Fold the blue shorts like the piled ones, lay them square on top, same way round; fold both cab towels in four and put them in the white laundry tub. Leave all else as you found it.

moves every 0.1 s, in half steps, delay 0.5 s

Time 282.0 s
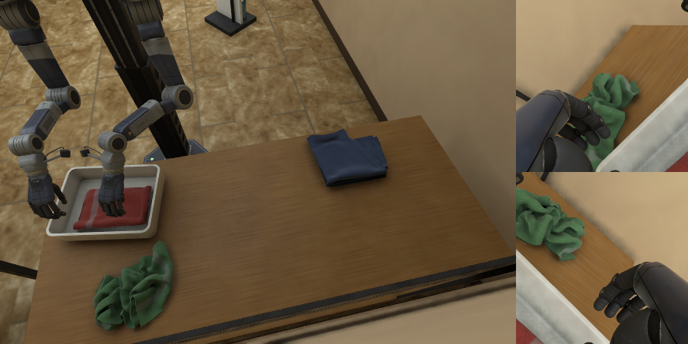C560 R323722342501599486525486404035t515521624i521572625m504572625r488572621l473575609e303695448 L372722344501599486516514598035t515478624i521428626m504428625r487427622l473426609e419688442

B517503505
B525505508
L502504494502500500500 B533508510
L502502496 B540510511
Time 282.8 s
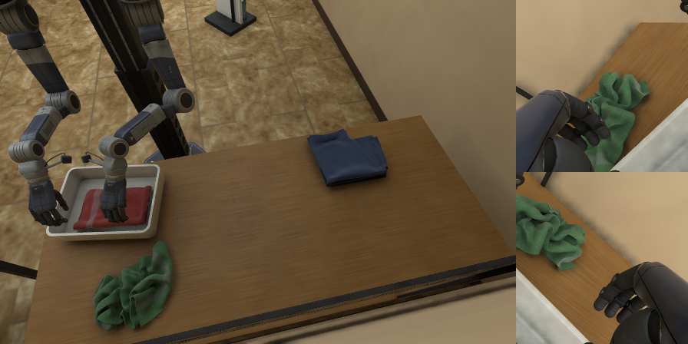C560 R329721334501599486527486405035t515521624i521572625m504572625r488572621l473575609e305694440 L377722337501599485514514598035t515478624i521428626m504428625r487427622l473426609e422688436

R500498504 B549511515
B547511514
B544510513
B538509512
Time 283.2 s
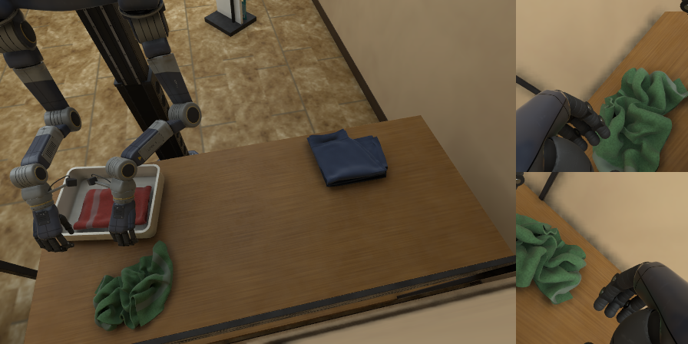C560 R342722312502599486531486406035t515521624i521572625m504572625r488572621l473575609e313694419 L390722317502599486510514599035t515478624i521428626m504428625r487427622l473426609e430688420

B531507510
B524506507
B516504504
B507502502
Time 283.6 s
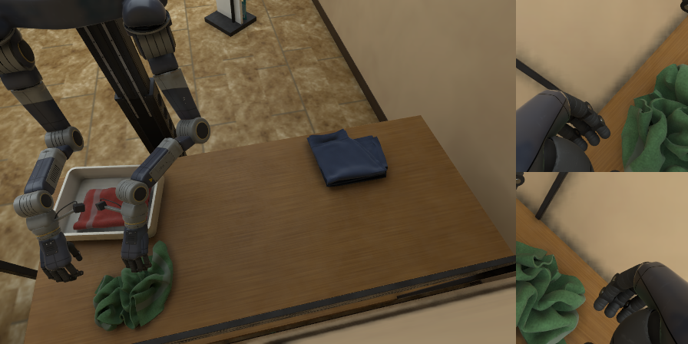C560 R356722290502599486535486407035t515521624i521572625m504572625r488572621l473575609e323695396 L404722297502599486506514599035t515478624i521428626m504428625r487427622l473426609e440688402

hold
hold
hold
hold
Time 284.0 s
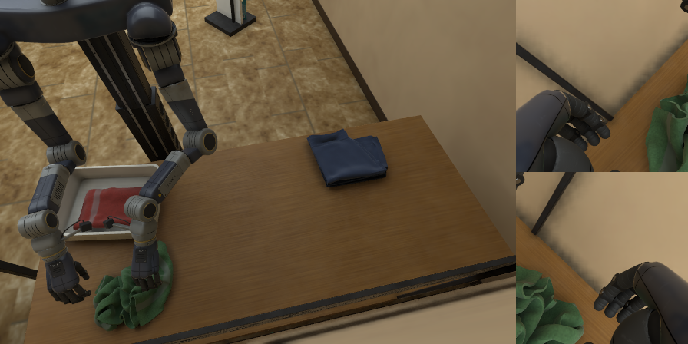C560 R366722278503599486538486408035t515521624i521572625m504572625r488572621l473575609e330695382 L414722286502599486503513599035t515478624i521428626m504428625r487427622l473426609e446688391

hold
hold
hold
hold
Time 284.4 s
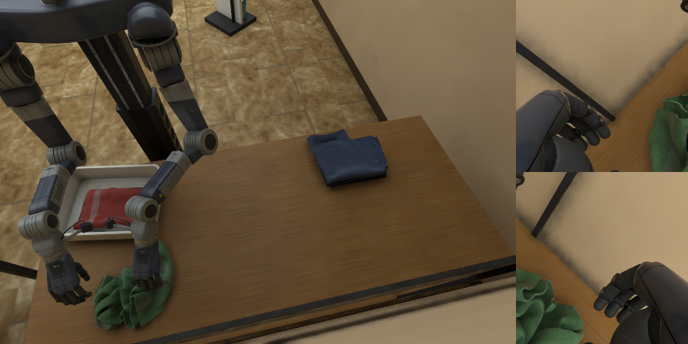C560 R366721278503599486538486409035t515521624i521572625m504572625r488572621l473575609e331695380 L414721286503599486503514599035t515478624i521428626m504428625r487427622l473426609e447688389

hold
hold
hold
R500498500e502504494 L500498500e501504494
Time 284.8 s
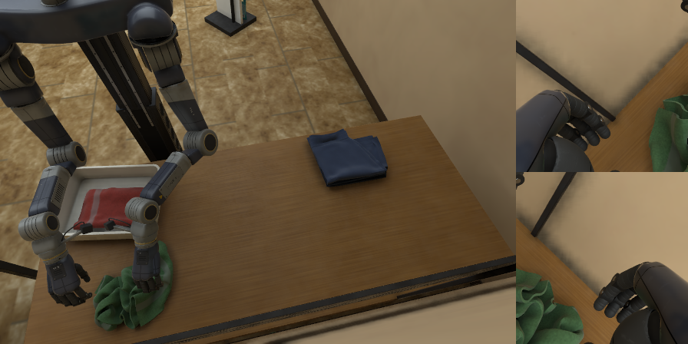C560 R366722277503599486538486409035t515521624i521572625m504572625r488572621l473575609e331695379 L414722285503599486503513599035t515478624i521428626m504428625r487427622l473426609e447688389

Re503512492 Le503510492
R500496502e503516492 Le503514492
Re503518490 L500496504e503516492
Re503522488 Le505520490
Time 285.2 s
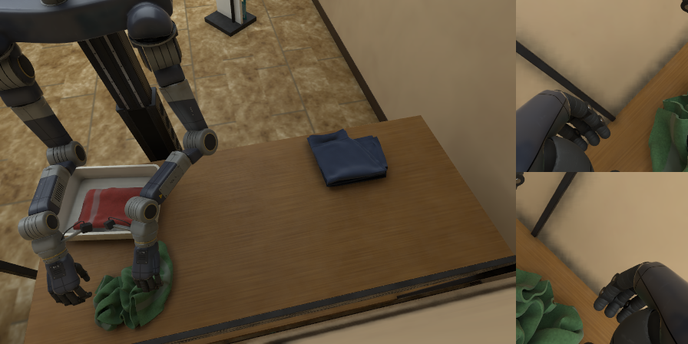C560 R366722277503599486538486409035t515521624i521572625m504572625r488572621l473575609e331695379 L414722286503599486503514599035t515478624i521428626m504428625r487427622l473426609e447688389

Re503528486 Le505524486
Re505530486 Le505526484
Re505530484 Le505526484
Re506530482 Le505526484
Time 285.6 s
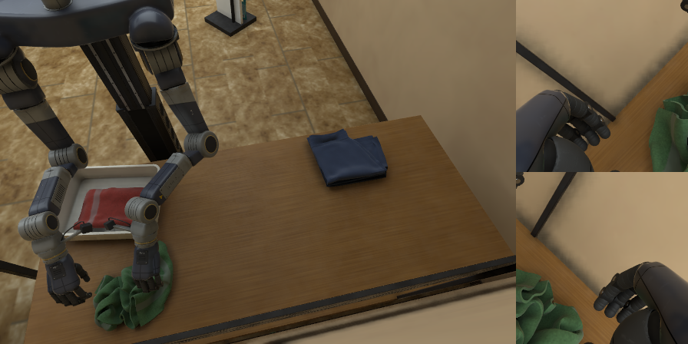C560 R366721277503599486538486409035t515521624i521572625m504572625r488572621l473575609e331697379 L414722286503599486503514599035t515478624i521428626m504428625r487427622l473426609e448690388

Re506530482 Le504526482
Re506530480 Le504526482
Re506530480 Le506526482
Re506530480 Le506526482
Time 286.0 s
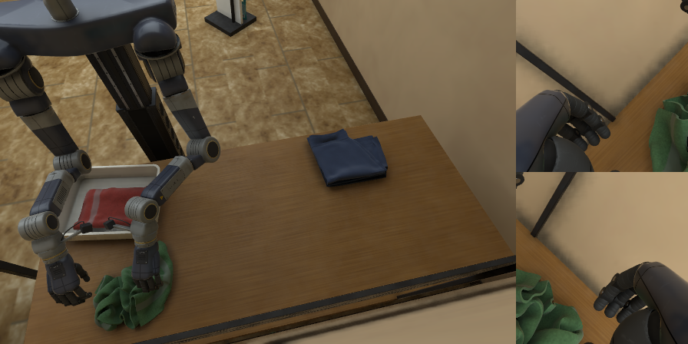C560 R366722277503599486538486409035t515521624i521572625m504572625r488572621l473575609e332703377 L414722286503599486503514599035t515478624i521428626m504428625r487427622l473426609e449696386

Re506528478 Le504524480
Re506528478 Le504524480
Re506526478 Le504522480
Re506522482 Le503518484
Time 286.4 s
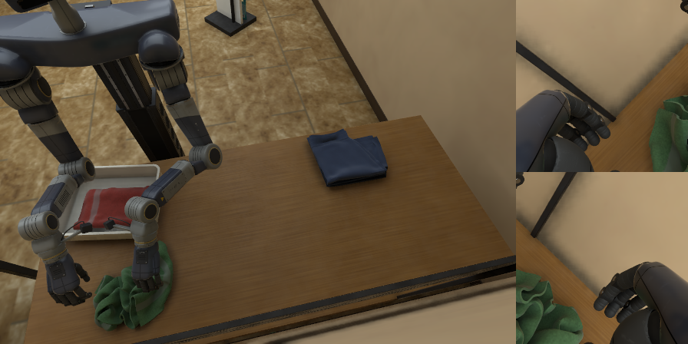C560 R366721277503599486538486409035t515521624i521572625m504572625r488572621l473575609e333710373 L414721286503599486503514599035t515478624i521428626m504428625r487427622l473426609e450702383

Re505516484 L500498502e503514486
R500500504e503514488 L500500502e501512490
Re503510490 Le501508492
L500500502
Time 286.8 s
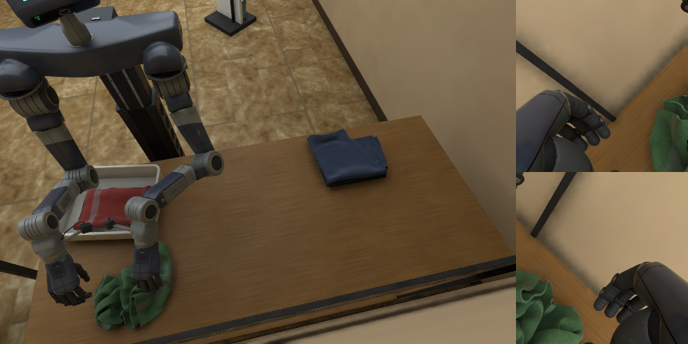C560 R366721277503599486538486409035t515521624i521572625m504572625r488572621l473575609e334717369 L414722286503599486503514599035t515478624i521428626m504428625r487427622l473426609e451708380

hold
hold
hold
R476494496502500500500t500495500i500505500m500505500r500505500l500505500 L499506510502490500500t500507500i500494500m500493500r500493500l500494500
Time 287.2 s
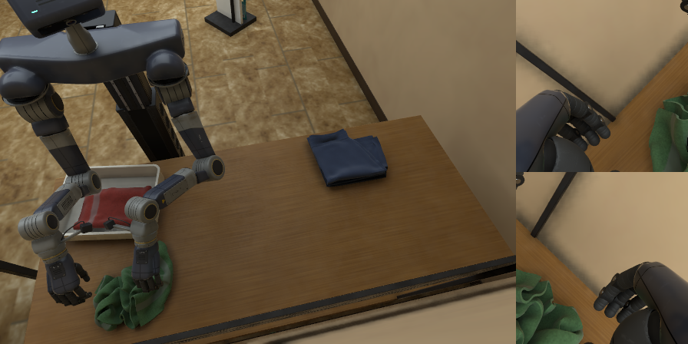C560 R366721277503599486538486409035t515521624i521572625m504572625r488572621l473575609e335721366 L414722286503599486503514599035t515478624i521428626m504428625r487427622l473426609e451712377

R455488490 L499510516502482500500t500514500i500487500m500487500r500488500l500486500
R447484487504500498500 L496512518502480500500t500512500m500488500r500488500
R447484487 L496510518504478500500
R449486488504500500500 L498510518504478500500
R449484488 L500512518504478500500t500501500
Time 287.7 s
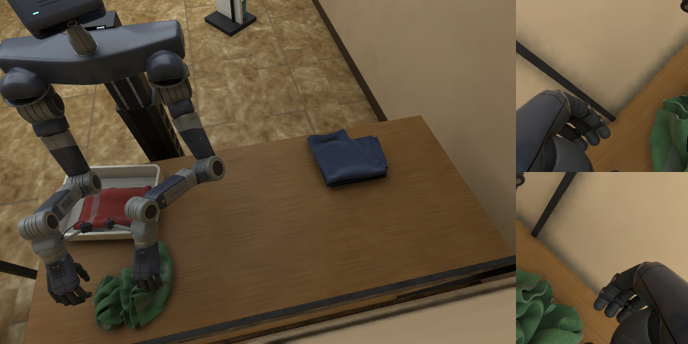C560 R366721277503599486538486409035t515521624i521572625m504572625r488572621l473575609e335722366 L414722286503599486503514599035t515478624i521428626m504428625r487427622l473426609e452712376

R449484490504502500500 L500512520504480500500
R449484488504502500500 L500510520504480498500
R449484488504500500500 L498510518504478498500
R453486490504500500500 L496512518504478500500
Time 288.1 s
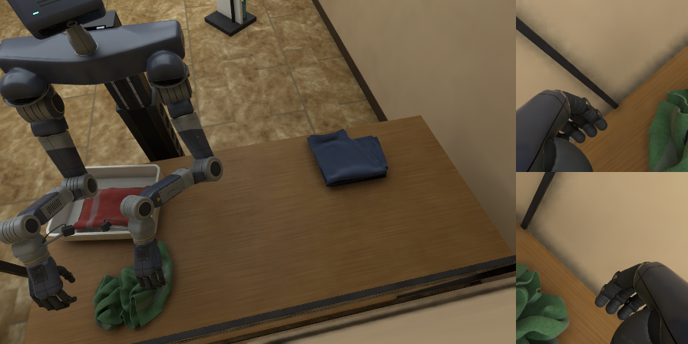C560 R356718275503599489538488408045t515517624i521577625m504577625r488577622l473580609e333720362 L414724289504599489487511599061t515491624i521415626m504415625r487415622l472412609e449714377

R472492496 L494514520504476500500
R492496499 L492518519504470498500
L492518519504468498500
L490518519506470499500
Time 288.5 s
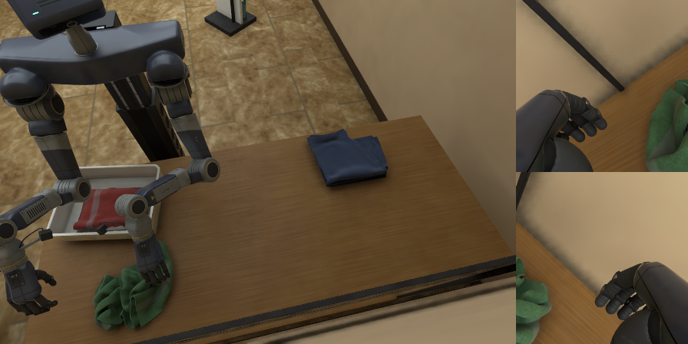C560 R344715272503600492537491408045t515517624i521577625m504577625r488577622l473580609e329717357 L414727293505600493471509595062t515492624i521415626m504414625r487414622l472412609e446715377

L490518519506470499500
L490518519506468499500
L490518519506468499500
L490518519506470499500e479492484
